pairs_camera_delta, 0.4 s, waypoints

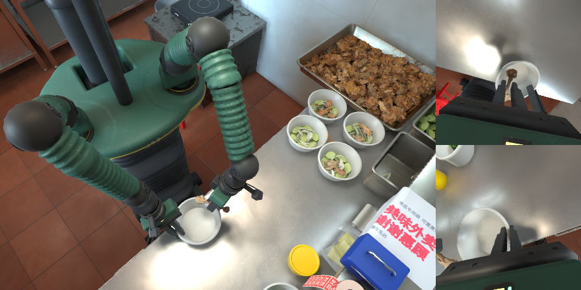R -129 289 958, 36 61 71, -82 56 -7, 9. L -14 192 932, -31 54 79, -54 58 -61, 15. Base. Camera 1032, 1 -49 -87

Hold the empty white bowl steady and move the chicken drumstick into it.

R: position x=+0 y=+0 z=+0 grip=-2 | L: position x=-46 y=+44 z=+6 rotation rx=-0.6 ry=-1.3 rz=+0.4 grip=-2 | base forward=+0 left=+0 turn_left=+0.0
